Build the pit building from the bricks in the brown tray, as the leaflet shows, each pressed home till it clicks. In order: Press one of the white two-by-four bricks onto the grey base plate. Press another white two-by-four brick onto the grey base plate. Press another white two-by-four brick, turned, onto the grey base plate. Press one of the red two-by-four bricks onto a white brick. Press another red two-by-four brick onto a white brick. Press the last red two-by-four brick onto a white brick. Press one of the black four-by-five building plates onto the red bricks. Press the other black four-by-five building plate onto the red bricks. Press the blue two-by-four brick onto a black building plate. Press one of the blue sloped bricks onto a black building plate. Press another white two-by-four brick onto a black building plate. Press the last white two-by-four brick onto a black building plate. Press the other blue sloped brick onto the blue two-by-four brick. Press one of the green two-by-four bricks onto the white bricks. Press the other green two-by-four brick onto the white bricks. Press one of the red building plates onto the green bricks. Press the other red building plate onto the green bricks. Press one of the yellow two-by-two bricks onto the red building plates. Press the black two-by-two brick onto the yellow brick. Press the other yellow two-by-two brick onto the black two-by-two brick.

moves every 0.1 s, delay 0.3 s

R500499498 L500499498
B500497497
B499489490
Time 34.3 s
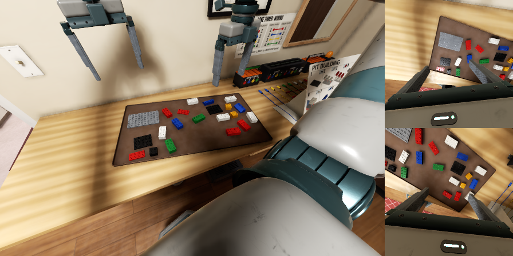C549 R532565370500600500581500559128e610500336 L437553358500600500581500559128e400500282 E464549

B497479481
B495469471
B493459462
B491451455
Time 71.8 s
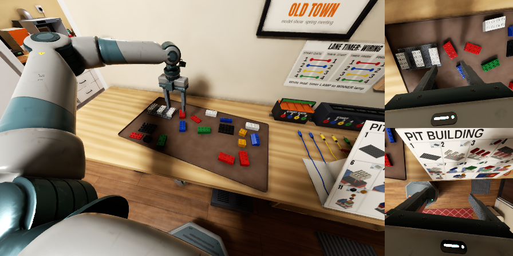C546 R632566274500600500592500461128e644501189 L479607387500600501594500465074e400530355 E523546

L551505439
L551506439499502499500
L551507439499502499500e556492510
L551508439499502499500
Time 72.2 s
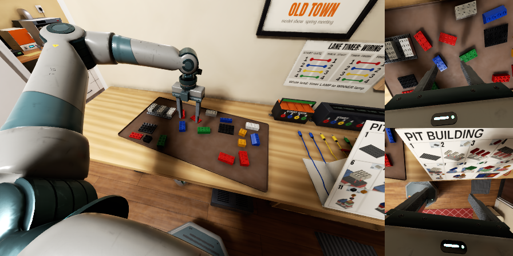C546 R632566274500600500592500461128e644501189 L496608367499600501593501463074e413526359 E523546

L551509439499502499500
L551510440499502499500
L548512443
L543512448500502500500
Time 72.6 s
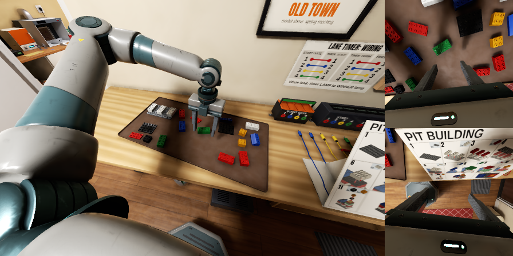C546 R632566274500600500592500461128e644501189 L514611348500600501592501461074e433523362 E523546

L534512458e553503497
L524512469e539504497
L513509482e521504499
L505505492499500499500e509504500
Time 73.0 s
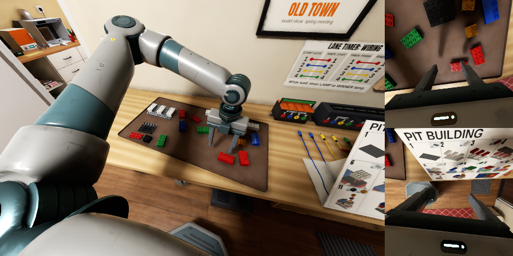C546 R632566274500600500592500461128e643501189 L529615330499600501591501460074e454524362 E523546

hold
hold
hold
hold
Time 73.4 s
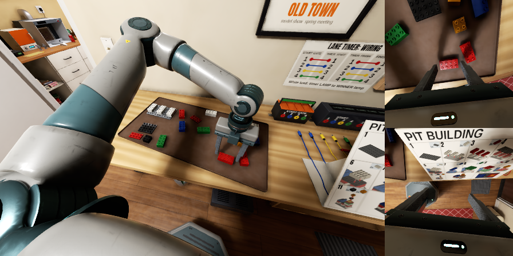C546 R632566274500600500592500461128e643501189 L532618326500600500591500459074e460525362 E523546

L499506499
L498513500
L498516500
L498513500
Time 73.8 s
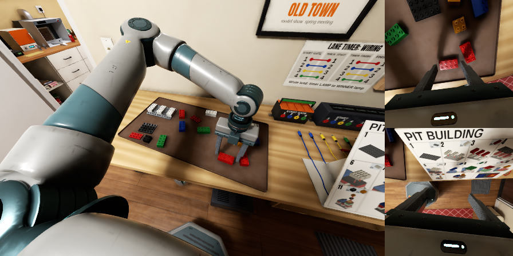C546 R632566274500600500592500461128e643501189 L533618326500600500591500459074e460525362 E523546

hold
hold
L499500499
L499500499500500500460
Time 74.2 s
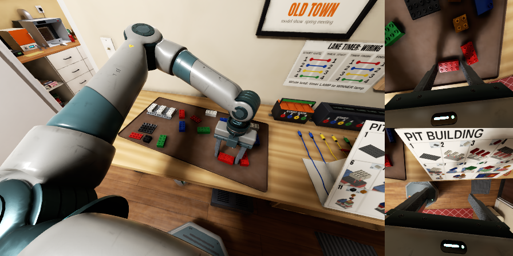C546 R632566274500600500592500461128e643501189 L532623326500600500591500459074e460528363 E523546

L499500500500500500460
L499499500500500500460
L499499500500500500490
L499499499500500500490
L499499499500500500490
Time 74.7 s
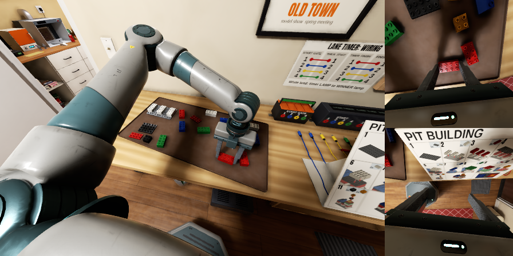C546 R632566274500600500592500461128e643501189 L532623326500600500591500459062e461528363 E523546

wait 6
L498499500
hold
hold
L494488503500502499500
L489477507500504499500
L476474520500510500500
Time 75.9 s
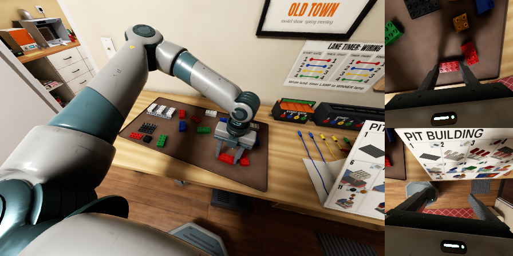C546 R632566274500600500592500461128e643501189 L532623326500600500591500459062e461528363 E523546

L463479531500516500500e450492502
L453486541500520500500
L448490545500522500500
L447493545501522501500
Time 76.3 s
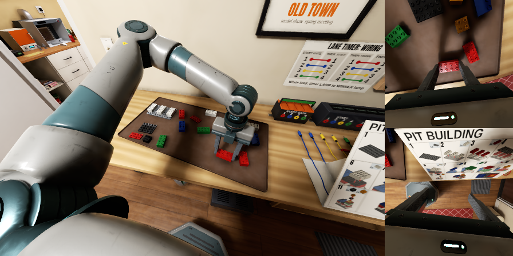C545 R632566274500600500592500461128e643501189 L528617330500600500588500453062e450525363 E523546

L447494545501522501500
L448495546501522501500e440507492
L448495546500523500500
L447496546500523500500
